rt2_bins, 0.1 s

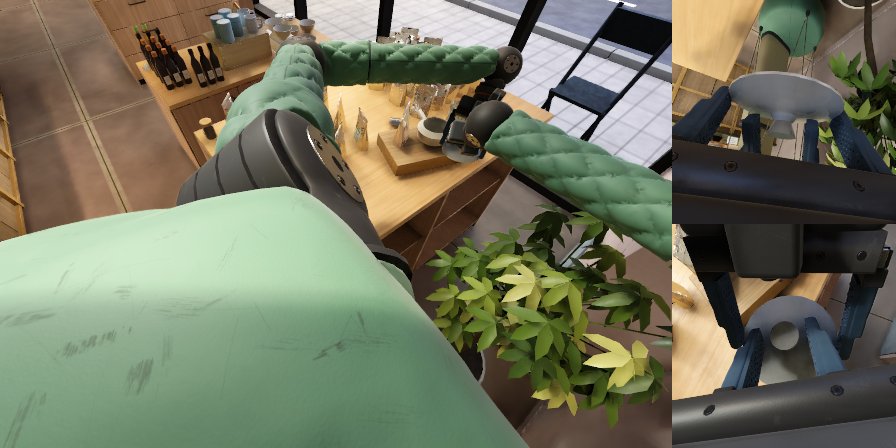R 591 585 273, 37 57 -74, 84 -54 0, 42. L 592 586 256, -48 -42 -77, 65 -76 0, 99. Camera 85 83 780, 16 56 -82, 96 -29 -1

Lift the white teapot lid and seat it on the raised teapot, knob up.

0 128 128 128 128 128 128 251 128 128 128 128 128 128 49
